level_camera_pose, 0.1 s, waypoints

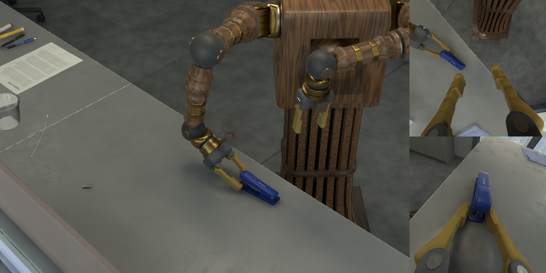R 54 1280 1364, 66 50 -56, -65 0 -76, 33. L 234 1056 1339, -6 99 16, 95 1 30, 55. Camera 1298, -3 63 78, 100 4 0
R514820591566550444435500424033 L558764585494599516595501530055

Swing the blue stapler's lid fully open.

R516820591572550452444500417000 L552770585490597521591501542055
